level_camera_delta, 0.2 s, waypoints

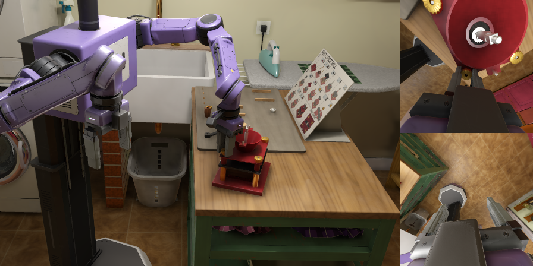R -183 542 883, 0 100 0, -53 0 -85, 94. L 112 721 1216, 0 100 0, 67 0 -75, 25. Base. Camera 851, 2 48 88, 100 -4 0

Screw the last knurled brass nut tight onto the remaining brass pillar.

R501500500 L500502500500555500494
